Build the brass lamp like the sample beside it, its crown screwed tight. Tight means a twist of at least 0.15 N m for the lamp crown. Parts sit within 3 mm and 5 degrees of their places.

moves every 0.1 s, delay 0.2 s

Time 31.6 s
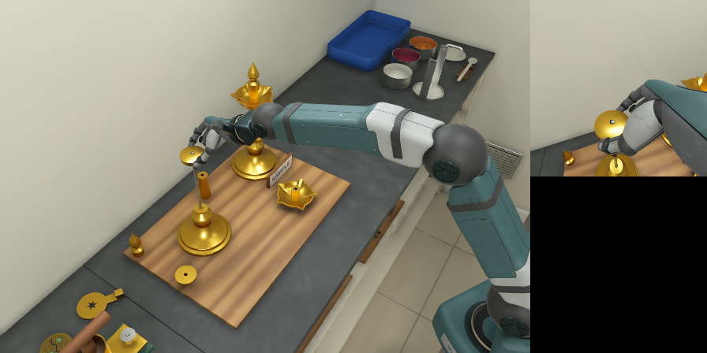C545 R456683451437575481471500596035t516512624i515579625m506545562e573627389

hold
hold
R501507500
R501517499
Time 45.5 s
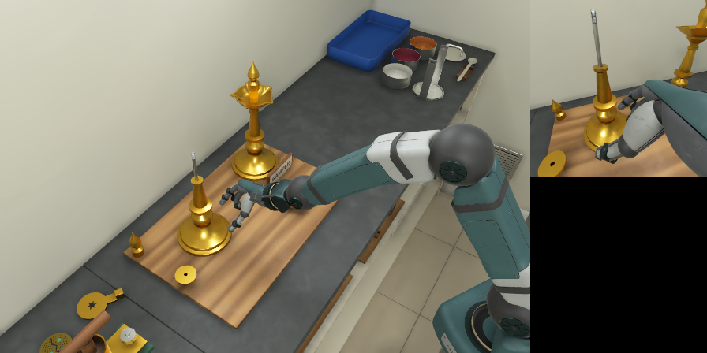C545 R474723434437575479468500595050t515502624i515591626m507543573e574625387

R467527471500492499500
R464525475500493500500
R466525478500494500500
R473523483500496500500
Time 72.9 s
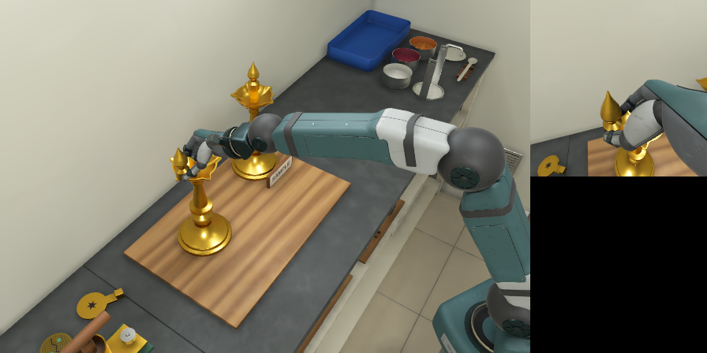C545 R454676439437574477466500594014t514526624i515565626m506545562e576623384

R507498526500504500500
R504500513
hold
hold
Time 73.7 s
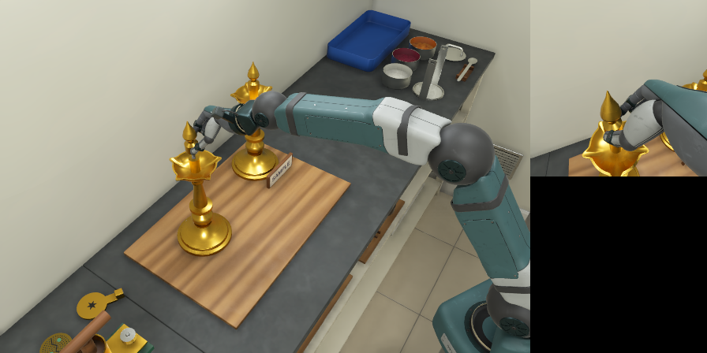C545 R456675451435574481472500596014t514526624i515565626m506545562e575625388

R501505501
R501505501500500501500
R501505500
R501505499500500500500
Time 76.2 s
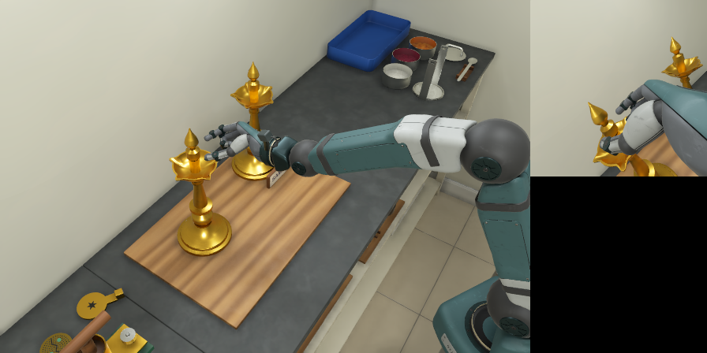C545 R467674447404526491491500600031t515515624i515579626m506544574e584619382

R507496491499500515500
R505497494499500512500
R503498496499500509500
R501499497
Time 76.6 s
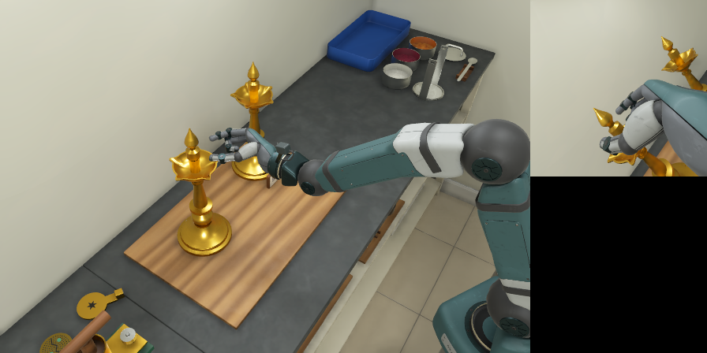C545 R470672444400504492492500600031t515515624i515579626m506544574e584619382

hold
hold
hold
hold
hold
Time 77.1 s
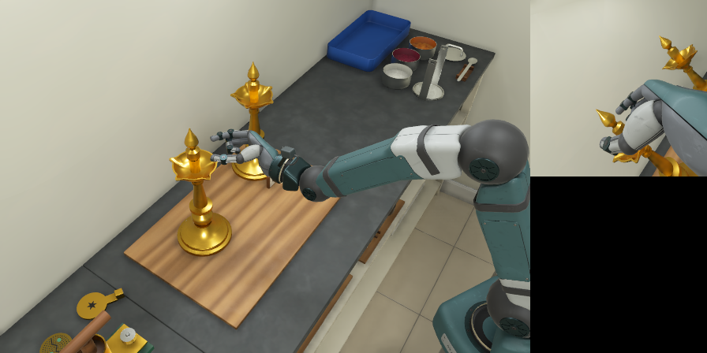C545 R470671443400500491491500600031t515515624i515579626m506544574e583619382

Rt505502501i500504500m500500501
Rt530517498i501521498m499499515
Rt550539486i505541489m497528546
Rt547559468i508550479m497581544
Rt519566456i508537480m499602513
Rt489554462i507520486m501576485
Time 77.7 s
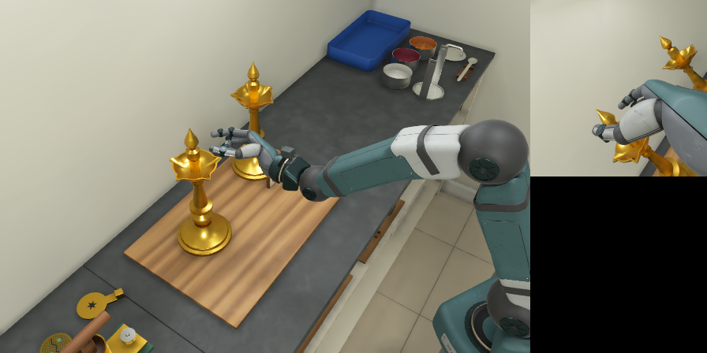C545 R470671443400500491491500600028t556540619i518610620m504555610e583619382

Rt488529478i504509492m501532482
Rt489513491i502507493m501510491
Rt494504498i501505494m500507493
R495500500500500500500
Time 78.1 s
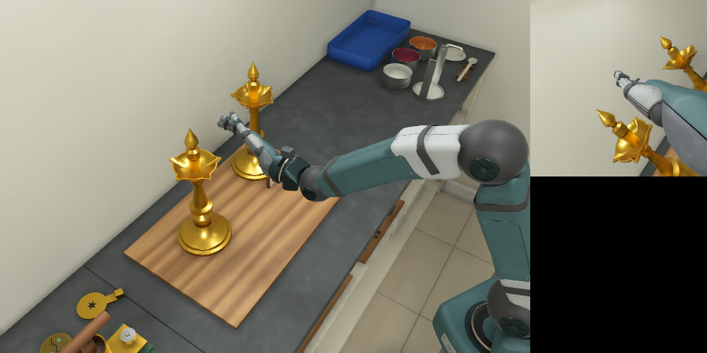C545 R470671443400500491491500600028t560602575i526641600m504648607e583619382

R487500499500499500500t500500501
R476500498500497500500t500501500
R465500497500496500500
R459500496500496500500t501500500
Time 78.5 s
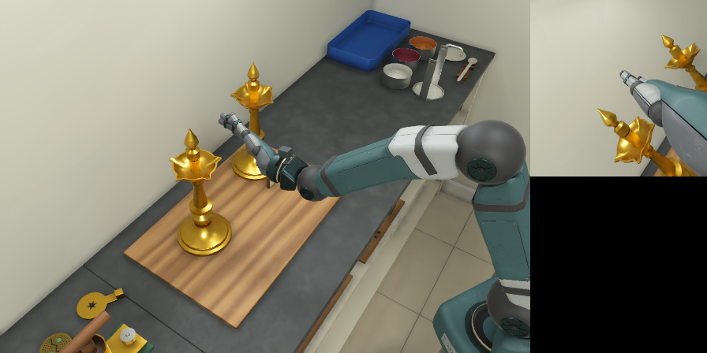C545 R465671443401500489489500599030t557603574i527643597m504653602e580621383

R459500496500496500500t501500500
R466500494500497500500
R475500492500497500500
R488500488500497500500t498501500
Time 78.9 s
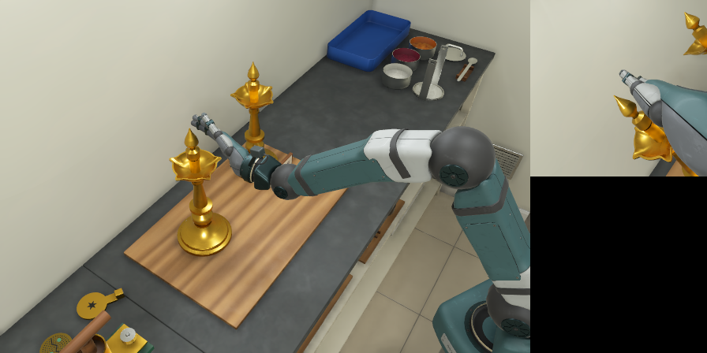C545 R450671441401500484484500599030t558603574i527643597m504653602e571627386

R501500483
R508499479500498500500
R511499478500498500500t501500500m500497504
R512499479m501496505
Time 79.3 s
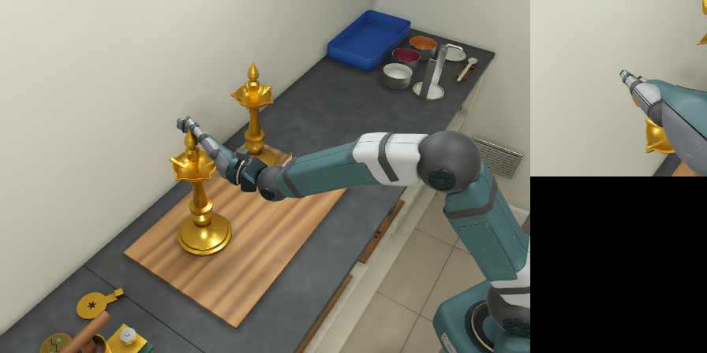C545 R448671437402500481481500598031t556604574i527643597m504656598e571626384

R513499479501498500500i500500501
R514499479501498500500m502495506
R514499478t498500500m503494507
R513499487i499496504m504494507
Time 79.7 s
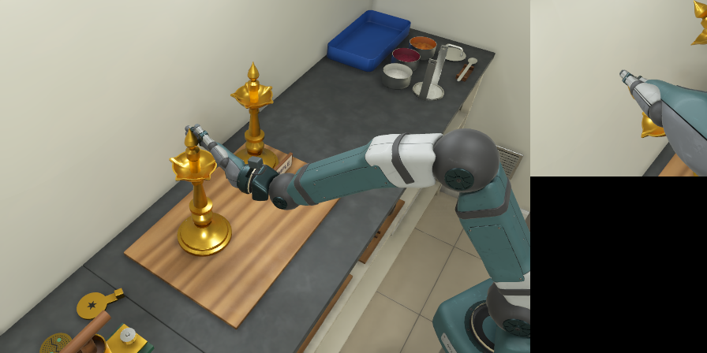C545 R454672430402500480480500598033t557604574i528646594m502658596e576622381

R512499503501502500500
R503499516501503500500i499497503m505494508
R487499523i499500500m504494507
R474500527500502500500i500501499m500499501
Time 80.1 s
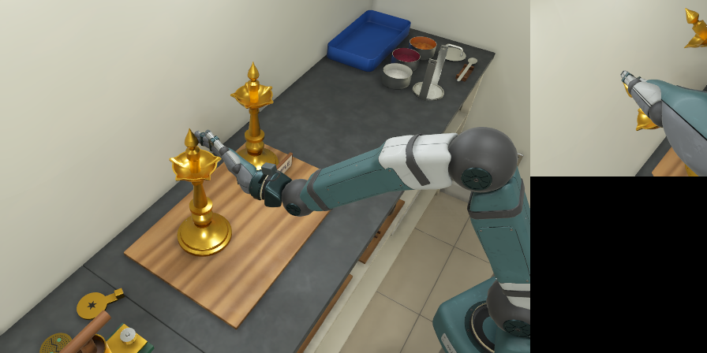C545 R459671429402500481481500598029t555604574i527642598m504653602e579621380

R469500529500502500500m498502498
R474500521
R482500504500499500500m499502498
R492500490500498500500
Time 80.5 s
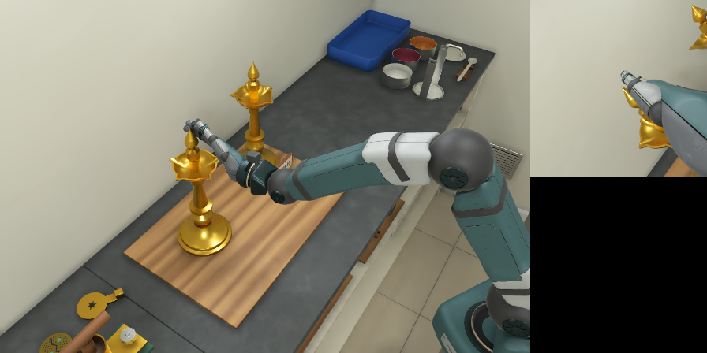C545 R449671439401500483483500599029t555604574i527643597m505652603e570627386

R503500482500498500500
R509500478500498500500
R512500478500498500500
R512500479
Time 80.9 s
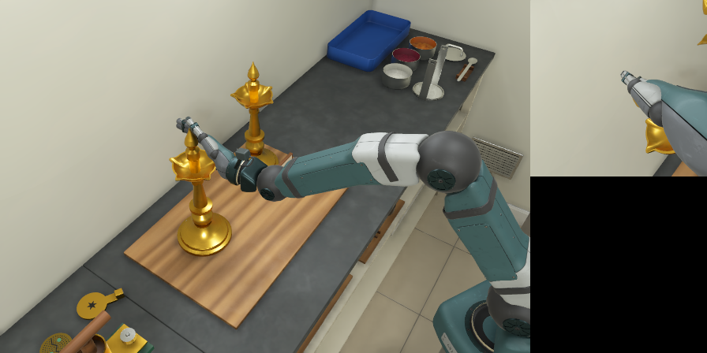C545 R448672437402500481481500598031t555604574i527643597m505656598e571626384

R512500479500498500500m500496505
R513499479
R513499478500498500500m501493509
R513499487500499500500i499498503m502492510
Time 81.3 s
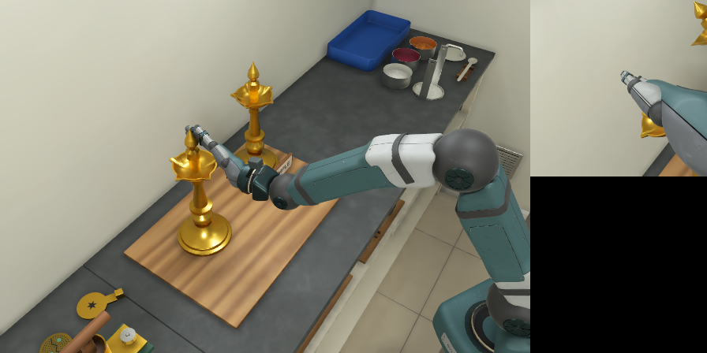C545 R454672430402500480480500598033t555604574i527645595m503658596e576622381

R513499503501502500500m503491511
R503499516501503500500i499497503
R487499522i500499501m503494507
R474501526500502500500i500500499m502498502
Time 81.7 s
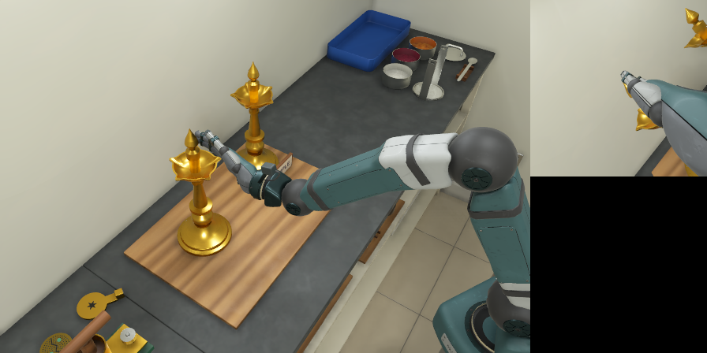C545 R459671429402500481481500598029t555604574i527644597m503652603e579621380

R469501529500502500500i500501499m500503497
R474500521m499504495
R482500504500499501500m499504496
R493500489500498501500
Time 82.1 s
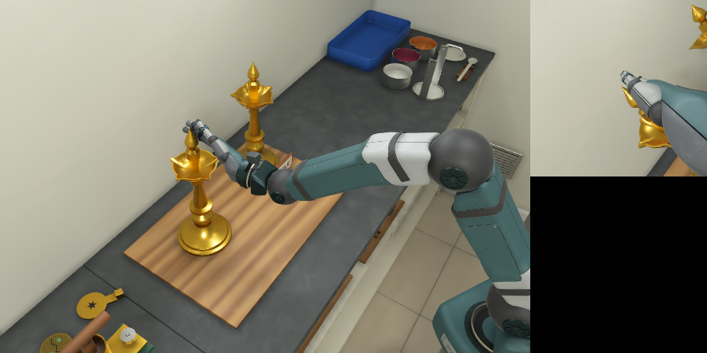C545 R449672439401500483483500599028t555604574i527643597m505651605e570627386

R503500482500498500500
R508500478500498500500
R511500478500498500500m500496504
R512500478500498500500
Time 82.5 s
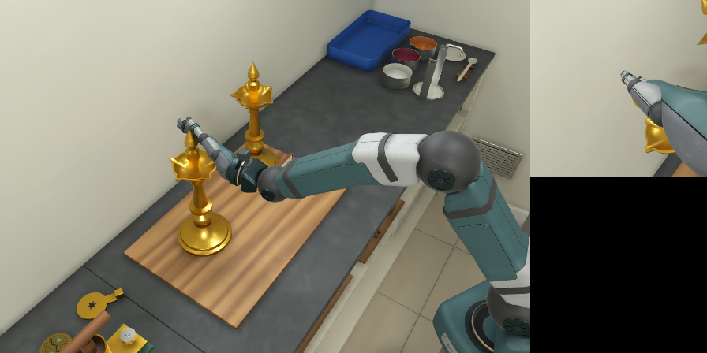C545 R448672437402500481481500598031t555604574i527643597m505657598e571626384

R513499479500498500500
R513499479500498500500m500496504
R513499478m501496505
R514499487i499497504m502495507
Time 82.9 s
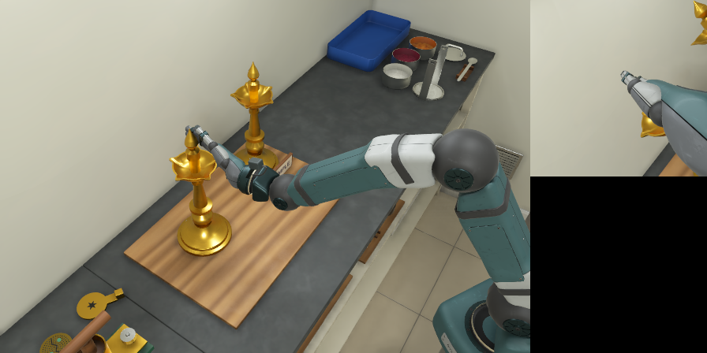C545 R454672430402500480480500598032t555604574i527645595m503657596e576622381

R513499503501502500500m503494508
R503499517501503500500i499496504m504494508
R487500524i500499500m504494508
R474501527500502500500i500501499m501499502
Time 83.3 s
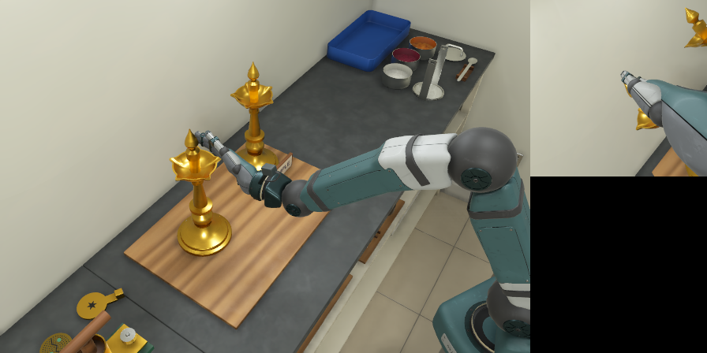C545 R459671429402500481481500598030t555604574i527643598m503654601e578621380

R469501529500502500500m499501499
R474500521m499503496
R482500504500499500500m499502497
R493500489500498500500
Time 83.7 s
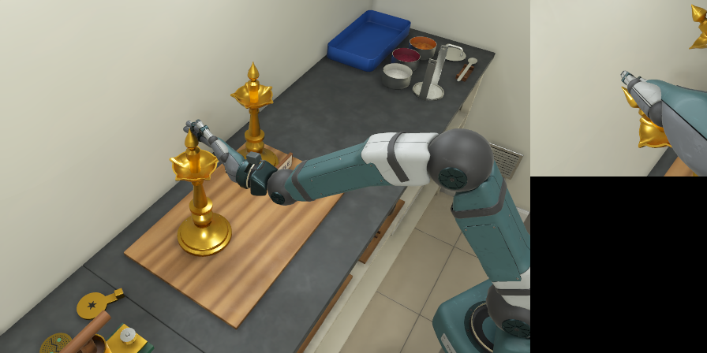C545 R449672439401500483483500599029t555604574i527643597m505652604e570628386

R503500481500498500500
R509500479500498500500m500498502
R512500479500498500500m500498503
R512500479500498500500m500498503
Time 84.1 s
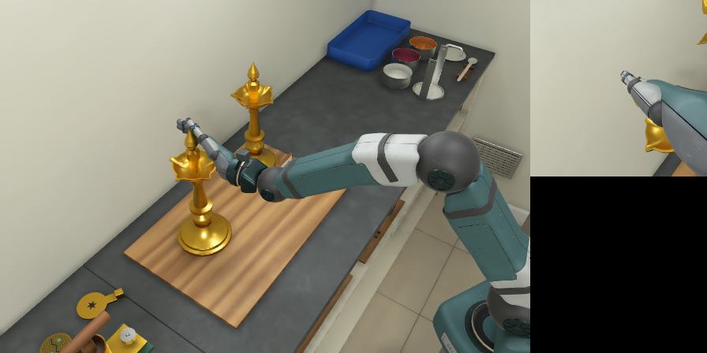C545 R448672436402500481481500598031t555604574i527643597m504656598e571626384

R513499479
R513500479500498500500i499499501m500495506
R513500478500498500500m501494508
R516499480
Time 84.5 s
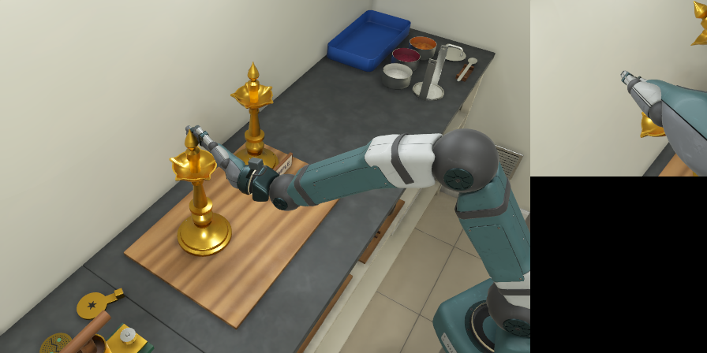C545 R454672430402500480480500598033t555604574i527645595m503659595e576622381

R522499485i498496505m503493509
R525499489500500500500m503492510
R524499492i500499501m503491510
R517500494500500500500m500499502
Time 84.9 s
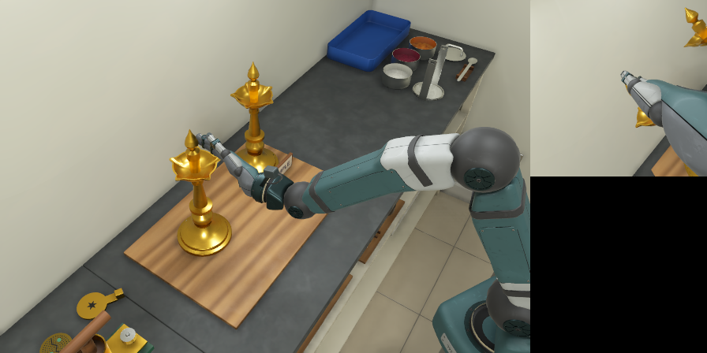C545 R462672424402500479479500598030t555604574i526643597m504654601e582619378

R508500497i501501499m499502498
Rm499503496
R499500500500500500500m500500499
Rm500499500
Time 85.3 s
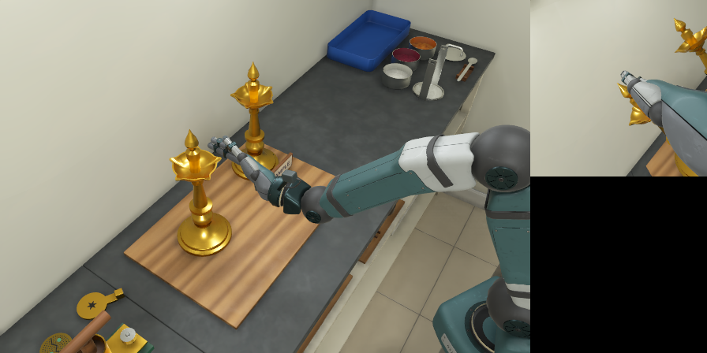C545 R468672423402500480480500598029t555604574i527643597m505651605e585617377

R500500499m500504495
R499500500
R492500507m500505494
R483500516500501500500
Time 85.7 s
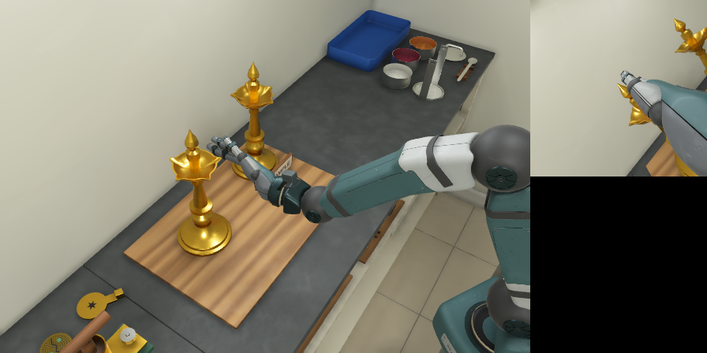C545 R468672423402500480480500598028t555604574i527644597m505649607e585617377

R472501525500502500500
R465501532500502500500m500499500
R464501535500502500500m500503496
R466500531500502500500m500503495
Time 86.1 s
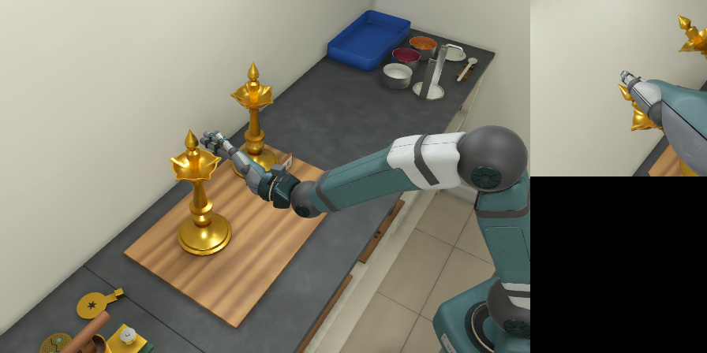C545 R459672430402500481481500598028t555604574i527644597m504651606e577622382

R473500515500500500500m500505493
R483500499500499500500m500504495
R496499487501498500500
R503499480501498500500m501501498
